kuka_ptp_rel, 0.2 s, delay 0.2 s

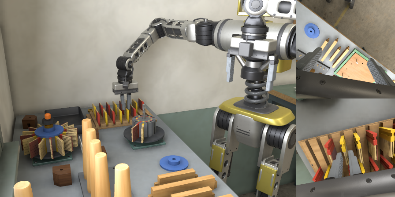R joints 82 97 -111 107 -98 63 -54, 283 -488 75, -1 0 -100, 91 -41 -1, 15. L joints 118 46 -96 115 -67 95 -112, 369 164 349, 0 0 -100, 0 100 0, 110. Torso joints 490. Base. Camera 1144 577 585, -65 -69 -32, -73 69 0

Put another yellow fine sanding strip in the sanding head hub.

R: PTP_REL {A1 -0.19, A2 -0.24, A3 -0.18, A4 -0.24, A5 0.00, A6 -0.37, A7 0.04}
L: PTP_REL {A1 -0.02, A2 -0.04, A3 -0.01, A4 -0.06, A5 -0.01, A6 0.00, A7 -0.02}
